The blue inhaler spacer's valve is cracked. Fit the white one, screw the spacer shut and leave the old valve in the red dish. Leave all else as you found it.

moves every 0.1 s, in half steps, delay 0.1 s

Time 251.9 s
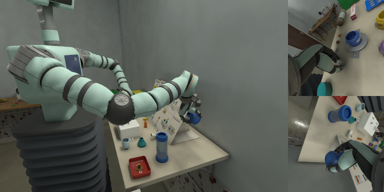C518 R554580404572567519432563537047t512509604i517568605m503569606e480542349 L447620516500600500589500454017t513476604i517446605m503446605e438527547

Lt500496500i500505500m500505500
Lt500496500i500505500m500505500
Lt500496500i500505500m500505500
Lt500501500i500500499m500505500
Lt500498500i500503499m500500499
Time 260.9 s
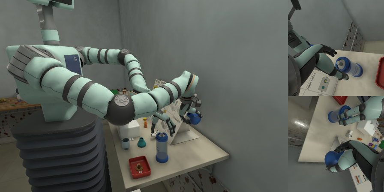C518 R554580404572567519432563537046t513509605i518568605m503568606e480542349 L516590395500600499404500529073t512504605i518418605m504418605e473511465

L497484505479498505500
L498484507473498507500
L498486507469496508500
L498492507469496508500
L500498506469496506500
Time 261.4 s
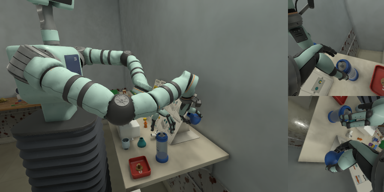C518 R554580404572567519432563537046t513509605i518568605m503568606e480542349 L516587395494597477404501527073t512504605i518418605m504418605e475513476

L500500506470496505500e495548547
L498500507471496507500
L498500507471498507500
L497500505471498507500
L497500505471496507500
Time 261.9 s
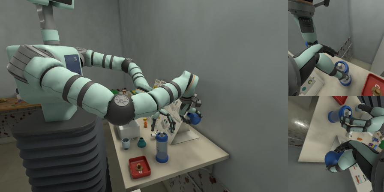C518 R554580404572567519432563537046t513509605i518568605m503568606e479542349 L516587396490588453403501524073t512504605i518418605m504418605e473525488

R494496501 L500500506471496507500
R487494499498500507500 L499502504470496505500
R479492497496500516500 L497506505470496505500
R467492494494500524500 L497514505475496506500
R457492492491500531500 L497522505477498506500
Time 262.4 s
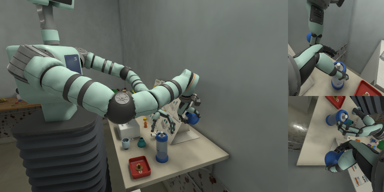C518 R552579403568571518428560536046t513509605i518568605m503568606e480540349 L516588396487571431402501520073t512504605i518418605m504418605e468538495

R452490492490500535500 L497532503479498505500
R452490490491500537500 L496540501484498502500
R452494490491500537500 L498552500490498501500
R452496490489500538500 L498560500t500498500i500502500m500502500
R452496490489500538500 L496560501t500495500i500505500m500504500
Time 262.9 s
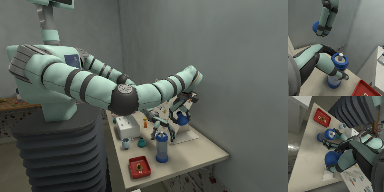C518 R539579400542590511413537532046t513509605i518568605m503568606e483535350 L516598396485558420402500518073t512504605i518418605m504418605e462550494

R450498490491500537500 L497552503500500500500m500504500
R450502490491500537500 L497536503t500496500i500504500m500505500
R448506491490500535500 L498520500t500496500i500505500m500505500
R444510490493500529500 L498508500t500496500m500505500
R444516490495500520500 L496500501t500496500i500505500m500505500
